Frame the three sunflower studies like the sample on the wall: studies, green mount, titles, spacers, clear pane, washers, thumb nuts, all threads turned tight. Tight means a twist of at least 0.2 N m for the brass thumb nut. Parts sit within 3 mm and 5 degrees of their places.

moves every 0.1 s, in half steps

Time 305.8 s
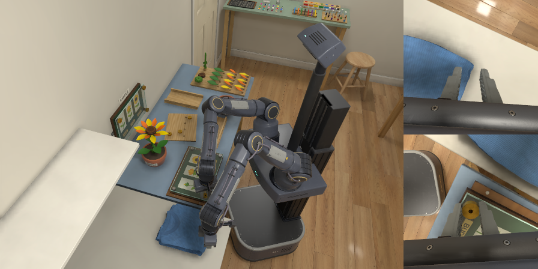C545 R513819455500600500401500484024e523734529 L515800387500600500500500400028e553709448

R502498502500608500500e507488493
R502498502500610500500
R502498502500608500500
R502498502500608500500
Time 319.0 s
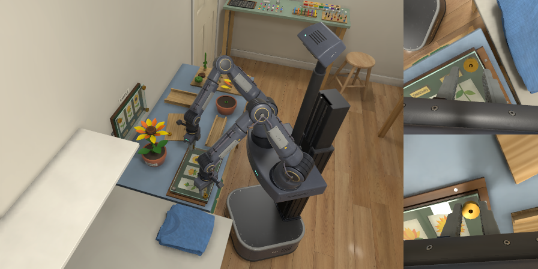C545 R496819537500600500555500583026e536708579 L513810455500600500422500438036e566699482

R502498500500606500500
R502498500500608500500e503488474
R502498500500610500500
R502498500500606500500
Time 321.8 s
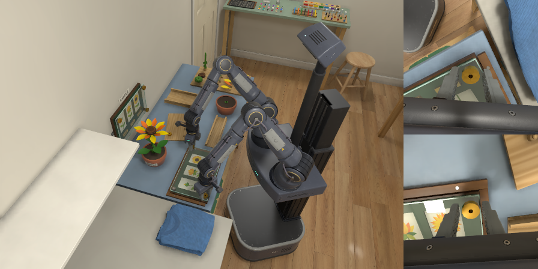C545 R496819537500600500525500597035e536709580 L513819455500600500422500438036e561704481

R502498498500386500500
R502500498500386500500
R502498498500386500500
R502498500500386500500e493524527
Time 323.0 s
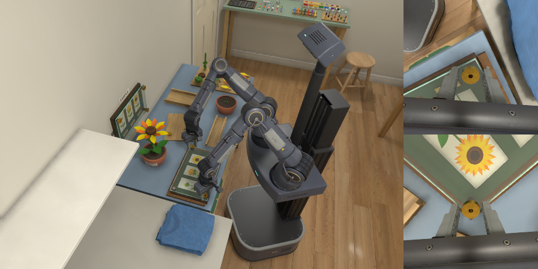C545 R496819537500600500421500439035e532723595 L513819455500600500422500438036e561704481

R502500498500392500500e494526515
R502500500500416500500
R502500498500446500500
R502500500500474500500
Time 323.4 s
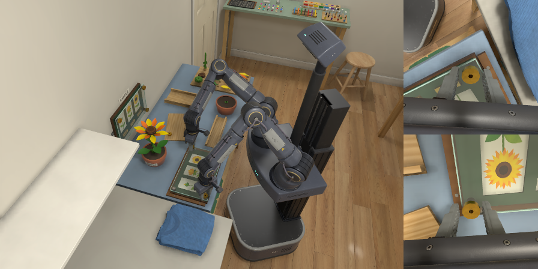C545 R496819537500600500468500405035e532727598 L513819455500600500422500438036e561704481

hold
R502498498
hold
hold
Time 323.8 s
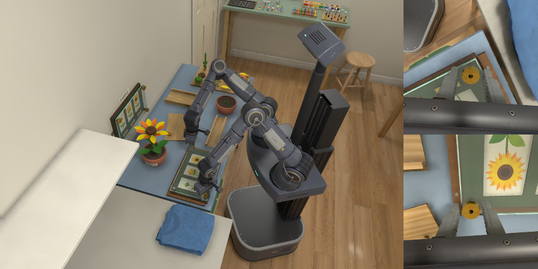C545 R496819537500600500474500404035e532727598 L513819455500600500422500438036e561704481

hold
hold
hold
hold
R502498500500500500465 L502498498500500500464
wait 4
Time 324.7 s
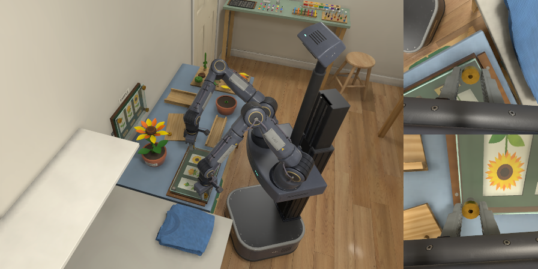C545 R496819537500600500474500404025e532727598 L513819455500600500422500438025e561704481

hold
hold
hold
R502500498500522500500 L502500498500524500500e499500496
R502500498500564500500 L502500498500568500500
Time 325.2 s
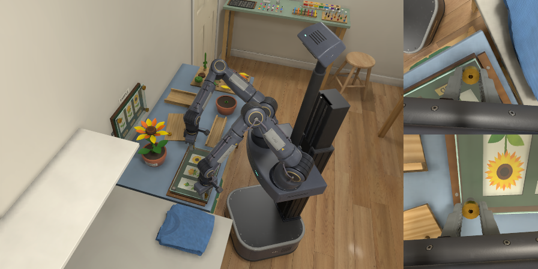C545 R496819537500600500469500405025e532727598 L513819455500600500418500442024e561703481

R502498498500596500500e501484488 L502500498500600500500
R502498498500608500500 L502500498500612500500
R502498498502608500500 L502500498500612500500
R502498498502608500500e502480482 L500500498500610500500
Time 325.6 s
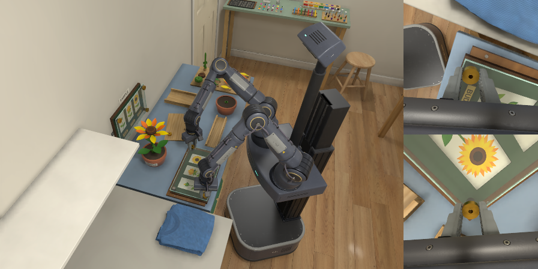C545 R496819537500600500413500450024e532722594 L513819455500600500401500514024e561700471

R502498498500610500500 L500500498500612500500
R502498498500610500500 L500500498500614500500
R502498498500610500500 L500500498500614500500
R502498498500610500500e502482482 L500498498500612500500
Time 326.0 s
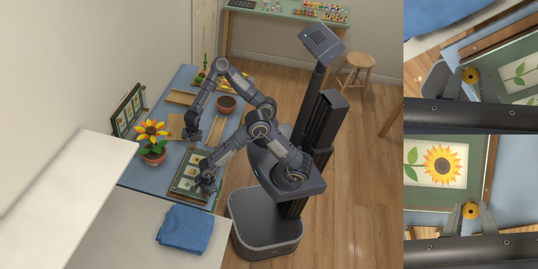C545 R496819537500600500404500526024e533717590 L513819455500600500443500582024e561699461

R502498498500608500500 L500498498500612500500
R502498498500606500500 L500498498500610500500
R500498498500608500500 L500498498500612500500
R500498500500608500500e503484478 L500498498500610500500
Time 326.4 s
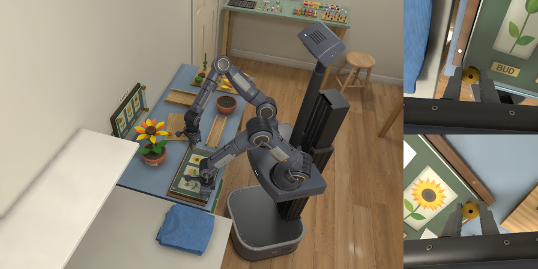C545 R496819537500600500450500587024e534713586 L513819455500600500520500598024e562699451

R500498500500608500500 L500498498500612500500
R502498500500610500500 L500498498500614500500
R502498500500610500500e505484474 L500498498500614500500
R502498500500610500500 L500498498500612500500
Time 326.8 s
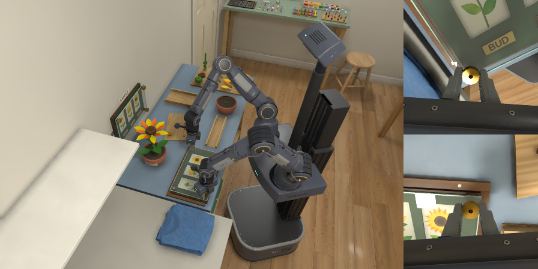C545 R496819537500600500526500596024e535709581 L513819455500600500585500552024e562700442

R500498500500608500500 L500498498500610500500
R500498500500610500500e503486474 L500498498500612500500e498512468
R500498500500610500500 L500498498498612500500
R502498500500608500500 L500498498498612500500
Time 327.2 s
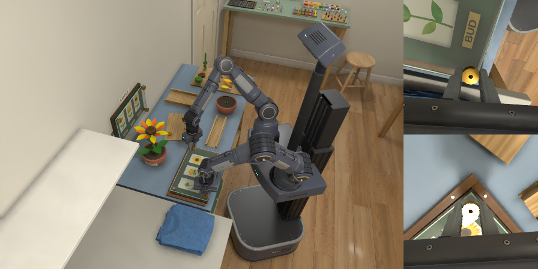C545 R496819537500600500587500550024e537706575 L513819455500600500597500475024e562703435

R502498500500610500500 L500498498500614500500
R502498500500606500500e505488472 L500498498500610500500
R502498500500610500500 L500498498500614500500
R502498500500608500500 L502498500500612500500
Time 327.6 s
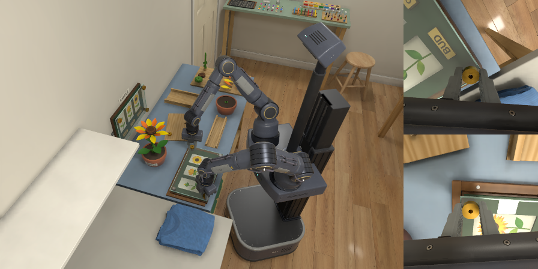C545 R496819537500600500599500483024e538702569 L513819455500600500556500417024e563706427

R502498500500584500500 L500498498500586500500
R500498500500544500500 L502498500500546500500
R500498502500512500500
hold
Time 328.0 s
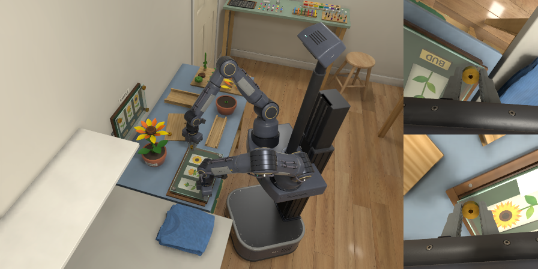C545 R496819536500600500579500439024e539701565 L513819455500600500510500400024e563708423

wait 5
R502498500500498500511 L502496500500500500511
hold
hold
hold
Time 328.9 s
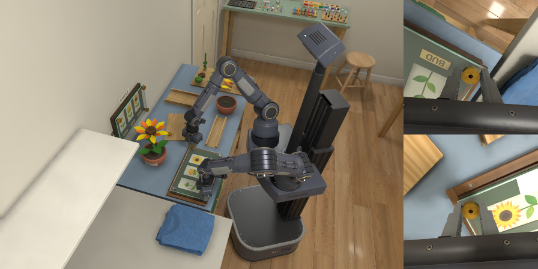C545 R496819536500600500579500439024e539701565 L513819455500600500510500400035e563708424

hold
L502500500
R500498500500476500500 L502500500500476500500
R502498500500436500500 L502500500500436500500
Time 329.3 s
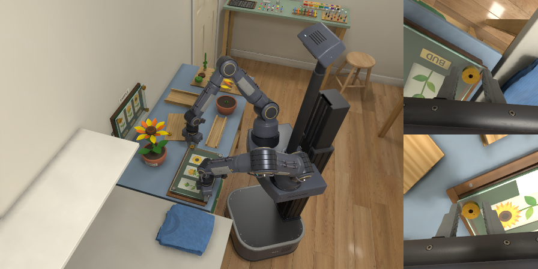C545 R496819537500600500580500440035e539701565 L513819455500600500511500401035e563708424

R502498502500404500500 L502498502500406500500
R502498502500392500500 L502498502500392502500
R502498500500390500500 L502498500500390502500
R502500498500392500500e490518531 L502498500500392500500
